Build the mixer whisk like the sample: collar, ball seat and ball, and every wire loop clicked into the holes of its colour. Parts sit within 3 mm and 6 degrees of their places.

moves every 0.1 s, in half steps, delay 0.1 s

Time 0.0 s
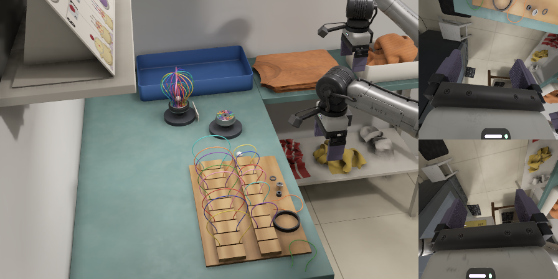C537 R599699611500600500485500599094e624667687 L565707516500600500485500599094e635675476

hold
R500496500 L500496500
R500488500e500488500 L500488500e500488500
R500476500e500474500 L500476500e500474500
R500464500e500462500 L500464500e500462500
R500454500e500458500 L500454500e500458500
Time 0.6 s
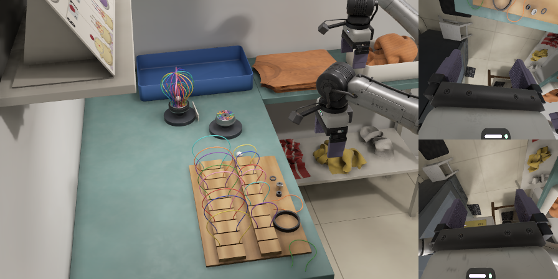C537 R599695611500600500485500599094e624665687 L565704516500600500485500599094e635672476

R500444500e501454499 L500444500e500452503
R500450500e501454499 L500450500e500454503
R500456500e500458500 L500456500e499458501
R500460500e500460500 L500460500e500460500
R500460500e500460500 L500460500e500460500
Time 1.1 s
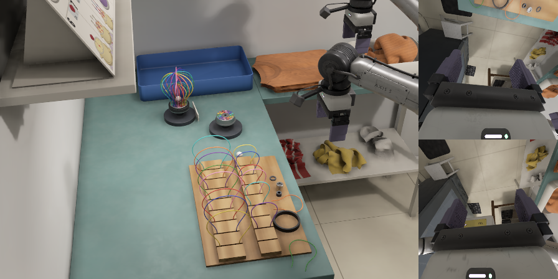C537 R599683611500600500485500599094e624653687 L565691516500600500485500599094e635661476

R500462500e500460500 L500462500e500460500
R500460500e500460500 L500460500e500460500
R500460500e500460500 L500460500e500460500
R500460500e500460500 L500460500e500460500
R500462500e500460500 L500462500e500460500
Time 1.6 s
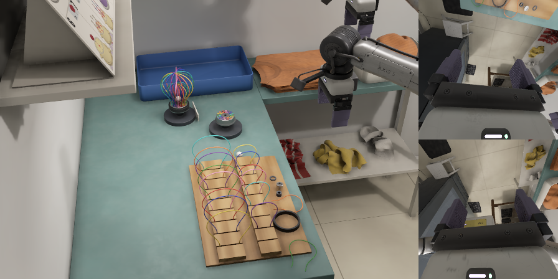C537 R599672611500600500485500599094e624643687 L565680516500600500485500599094e635650476

R500462500e500460500 L500460500e500460500
R500462500e500460500 L500460500e500460500
R500460500e500460500 L500460500e500460500
R500460500e500460500 L500462500e500460500
R500460500e499460501 L500462500e500460500
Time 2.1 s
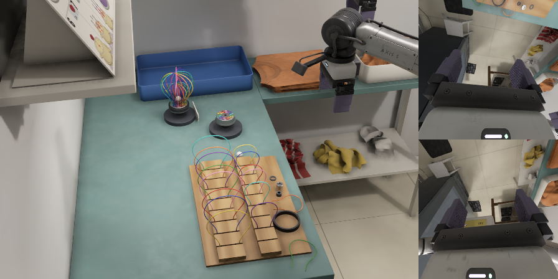C537 R599662611500600500485500599094e624632687 L565670516500600500485500599094e635640476

R500462500e499460501 L500462500e499460499
R500468500e499462501 L500468500e499462496
R500478500e499470501 L500478500e500472497
hold
hold
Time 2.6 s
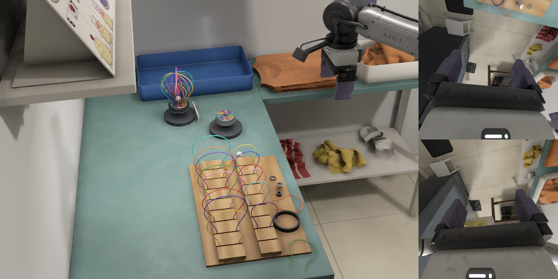C537 R599654611500600500485500599094e624622687 L565662516500600500485500599094e635630476

hold
hold
hold
B501500500
B507500500
B515500500
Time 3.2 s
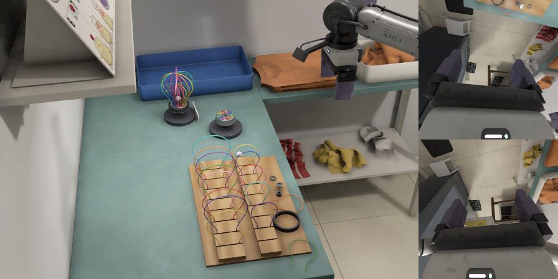C537 R599654611500600500485500599094e624622687 L565662516500600500485500599094e635630476

B518500500
B512500501
B508500508
B513500521
B523500536
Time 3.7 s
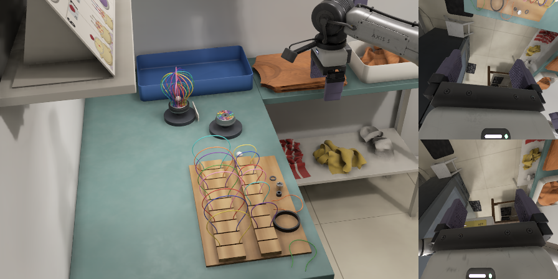C537 R592654609500600500485500599094e617622686 L559662514500600500485500599094e629630474

B534500550
R496498498 L496496498 B542498562
B548495570
B551493574
B550491574
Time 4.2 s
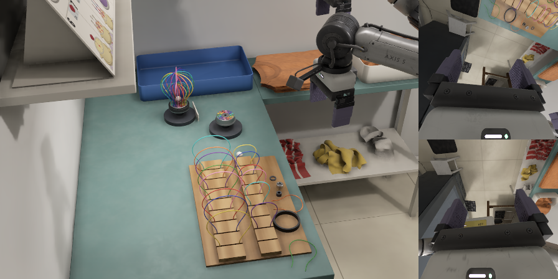C537 R572654586500600500466500594094e581622666 L557663486500600500466500594094e633630460

B547488572
B543487566
B537487557
B528488545
B518491532
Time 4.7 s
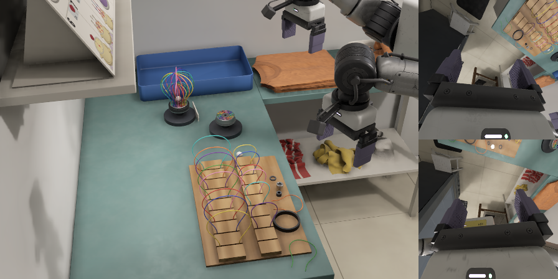C537 R549654554500600500444500583094e539622634 L559662454500600500444500583094e639630447

B509496516
hold
hold
hold
hold
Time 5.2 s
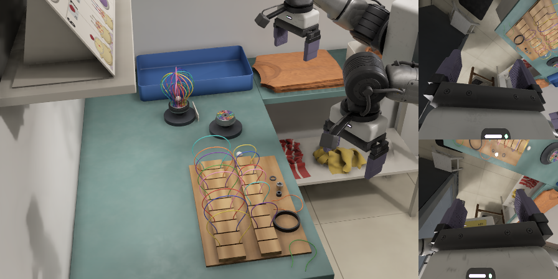C537 R545654547500600500439500580094e530622626 L561662448500600500439500580094e641630446

hold
R502526496499504501500 L502500490
R502556490499506501500 L504500480
R504586483498510504500 L506500465
R506602479498512504500e484526482 L505500458
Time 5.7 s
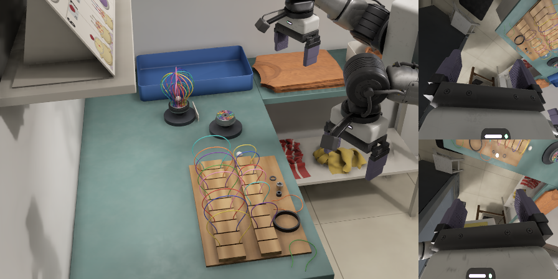C537 R545660546499600499441500581094e529624625 L561662446500600500440500580094e642630445

R507610478496512504500e484528476 L507500462
R506612479496514504500e482534473 L505500472
R506614479497514505500e481538466 L502500485
R504612478497514505500e482538462
R507612478497514505500e483538459
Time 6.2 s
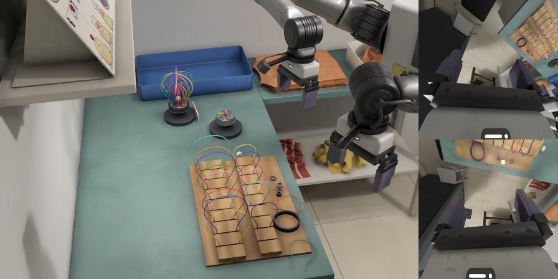C537 R546688540495600498451500587094e524632619 L562662438500600500440500580094e642632444

R506612479497514505500e484544452
R506612479497512505500e486548451
R504612478497512505500e487552450
R506612479498514504500e489554448
R506612479498514504500 L500500500
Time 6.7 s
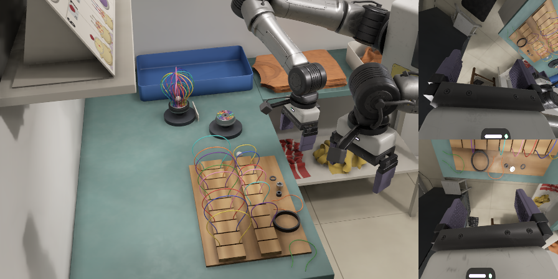C537 R548717534490599496462500593094e520644606 L562662438500600500439500580094e642632444

R506612479497514505500
R507614478497514505500
R506614479498514507500
R504612478498514507500e507574448
R504610478497512505500e512572450 Le497504500
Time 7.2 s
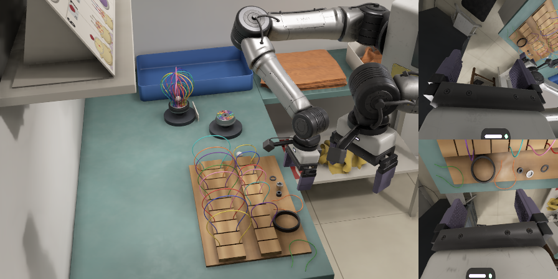C537 R549747529485599496475500597094e519663592 L562662438500600500439500580094e642632444

R504604480498512504500
R502584485498510504500
R504560489498508504500
R500532494
hold
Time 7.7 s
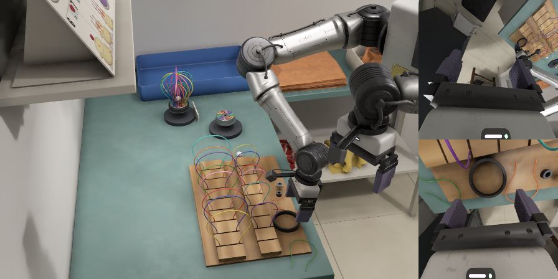C537 R551771524481598497484500599094e523679582 L562662438500600500439500580094e642632444

hold
R500498500
hold
hold
R490514501
R482530500
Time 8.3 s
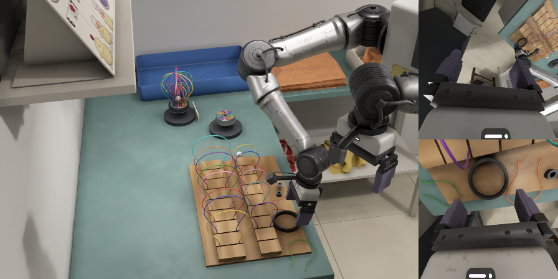C537 R551773524480598497485500599094e523680582 L562662438500600500439500580094e642632444

R477538501
R477534499
R479528497
R485522498
R493512498
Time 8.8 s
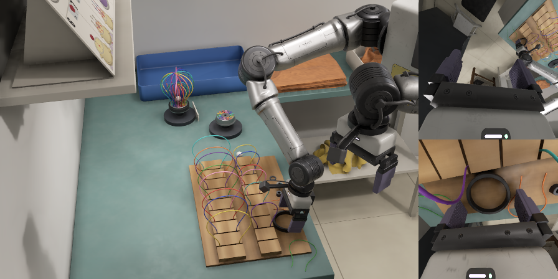C537 R545781524480598497485500599094e523685582 L562662438500600500439500580094e642632444

hold
R500500500
hold
R500500500500500500466
hold
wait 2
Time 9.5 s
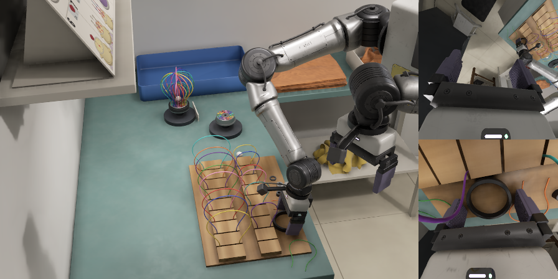C537 R544782524480598497485500599094e524686582 L562662438500600500439500580094e642632444

hold
hold
R501496501
R513480502
R527460503
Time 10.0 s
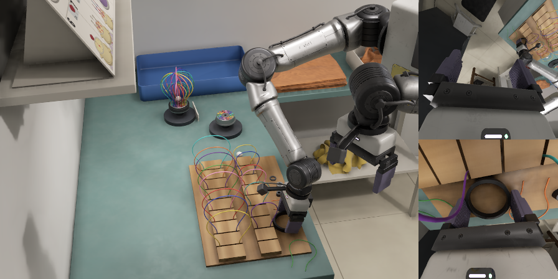C537 R545782524480598497485500599079e523686582 L562662438500600500439500580094e642632444

R534444505
R529436506
R517426507e493446507
R502418511
R488422526
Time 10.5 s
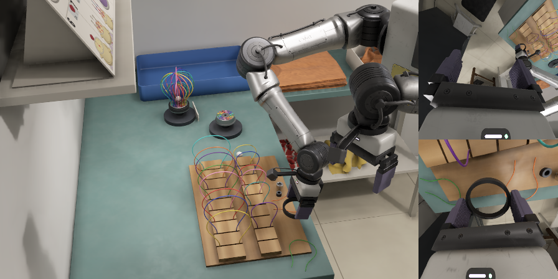C537 R551767525480598496485501599079e522677583 L562662438500600500440500580094e642632444

R482436543
R475452562
R468466579
R460480594
R458488601e491500623
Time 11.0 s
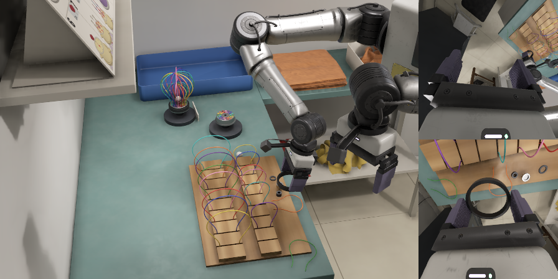C537 R546752538480598496485501599079e518665599 L562662438500600500439500580094e642632444

R460492602e499514635
R460494602e510524641
R457494602e521520644
R457494602e532522642
R457494602e544516634
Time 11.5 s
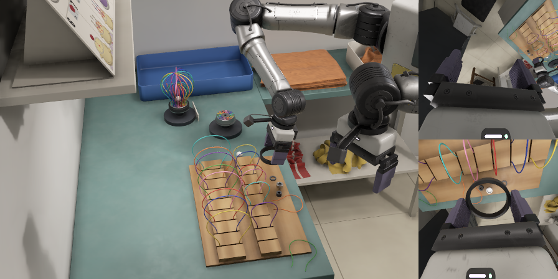C537 R535749564480598496484501599079e519668635 L562662438500600500439500580094e642632444

R457494602
R458494601
R458494601
R460494602
R458492604
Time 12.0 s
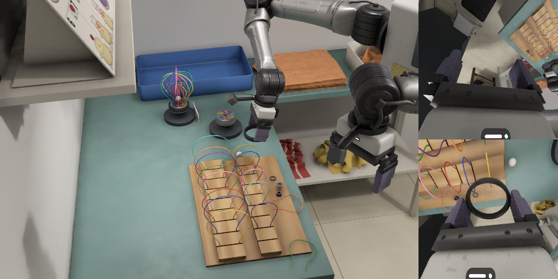C537 R524748591480598496484501599079e533670668 L562662438500600500439500580094e642632444

R457492602
R457492602
R458494601
R458494601
R458498601
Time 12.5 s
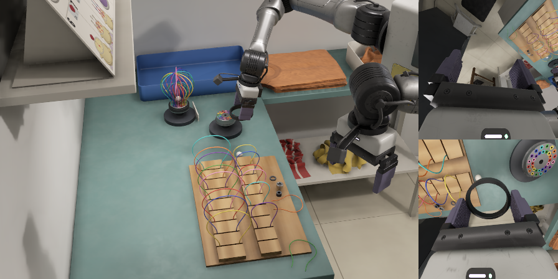C537 R513746618480598496484501599079e554674690 L562662438500600500439500580094e642632444

R459504598
R464520586
R470536572e519506510
R478556551e499504499
R485570537e488504492
